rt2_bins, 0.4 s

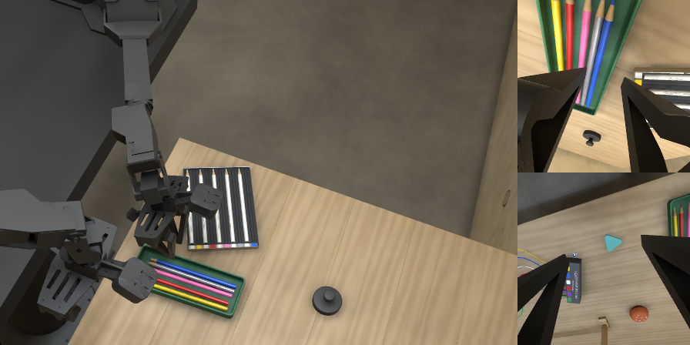R 337 -271 193, -2 -2 -100, 3 100 -3, 66. L 405 -69 57, 35 -13 -93, -2 99 -15, 33. Camera 640 -673 1212, -11 57 -81, 94 33 11

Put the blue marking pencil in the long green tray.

0 128 128 128 128 128 128 0 108 170 175 144 143 113 0
